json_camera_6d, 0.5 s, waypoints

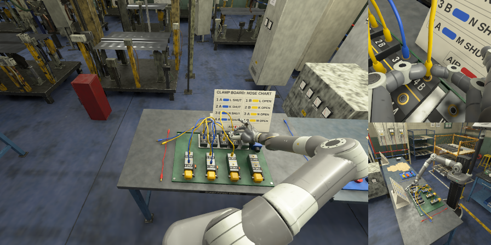R 330 55 1093, -54 -18 82, 76 -51 39, 5, tips 0 -17 158, 30 95 177, 0 11 161, -30 108 170. Base. Head -13 45. Camera 904, 0 -70 -71
{"arm": {"position": [0.330, 0.055, 1.093], "rotation": [-0.353, -0.839, -0.413, 0.763, -0.514, 0.391], "gripper": 0.005, "thumb": [0.000, -0.017, 0.158], "index": [0.030, 0.095, 0.177], "middle": [0.000, 0.011, 0.161], "ring": [-0.030, 0.108, 0.170]}, "base": [0.000, 0.000, 0.000], "head": [-0.225, 0.789]}

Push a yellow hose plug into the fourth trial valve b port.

{"arm": {"position": [0.336, 0.064, 1.096], "rotation": [-0.358, -0.840, -0.408, 0.763, -0.515, 0.390], "gripper": 0.000, "thumb": [0.000, -0.005, 0.150], "index": [0.030, 0.095, 0.177], "middle": [0.000, -0.010, 0.147], "ring": [-0.030, 0.108, 0.170]}, "base": [0.000, 0.000, -0.001], "head": [-0.225, 0.789]}
